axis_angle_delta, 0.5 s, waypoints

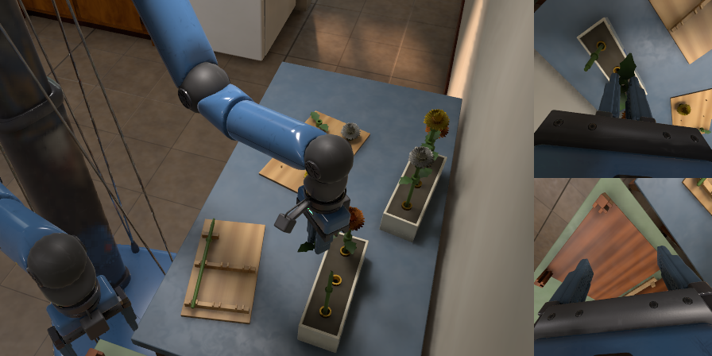R 441 -216 210, 7 0 -100, 20 98 1, 94. L 603 161 237, 0 0 -100, -94 34 0, 14. Base. Camera 905 -324 1048, -44 50 -75, 75 66 0

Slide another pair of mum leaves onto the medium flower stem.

right position: 0.0 0.0 0.0
left position: 2.4 -1.7 1.1; rotation: 0.02 -0.06 1.00 6.5; gripper: 1.2
base: 0.0 0.0 0.0
